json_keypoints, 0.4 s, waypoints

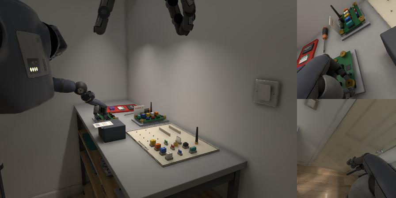R 400 -269 454, 0 0 -100, 100 0 0, 96, tips 15 -12 123, 21 106 124, 4 106 125, -13 107 122, -28 104 102. L 184 565 45, -1 0 -100, -80 -60 1, 6, tips 16 -33 124, 15 -63 126, 6 -44 64, -10 -42 57, -22 -41 51. Base. Camera 390 -574 414, 6 97 -21, 100 -6 0
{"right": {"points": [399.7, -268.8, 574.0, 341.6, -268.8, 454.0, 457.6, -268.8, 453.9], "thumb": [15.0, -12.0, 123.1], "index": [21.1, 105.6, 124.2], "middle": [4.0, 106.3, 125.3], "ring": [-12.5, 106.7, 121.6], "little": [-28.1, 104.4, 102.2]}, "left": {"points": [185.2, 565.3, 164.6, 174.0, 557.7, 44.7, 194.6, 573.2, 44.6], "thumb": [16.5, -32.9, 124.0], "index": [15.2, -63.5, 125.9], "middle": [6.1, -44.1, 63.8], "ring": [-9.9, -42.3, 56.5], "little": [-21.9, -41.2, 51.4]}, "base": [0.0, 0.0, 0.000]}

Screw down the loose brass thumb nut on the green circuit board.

{"right": {"points": [399.8, -269.8, 573.6, 341.8, -269.7, 453.6, 457.8, -269.8, 453.6]}, "left": {"points": [184.3, 564.6, 165.5, 170.3, 555.3, 45.5, 197.0, 573.8, 45.4], "thumb": [16.6, -27.3, 124.0], "index": [15.0, -67.4, 125.8], "middle": [6.1, -44.1, 65.8], "ring": [-10.0, -41.9, 58.0], "little": [-21.8, -41.0, 53.0]}}
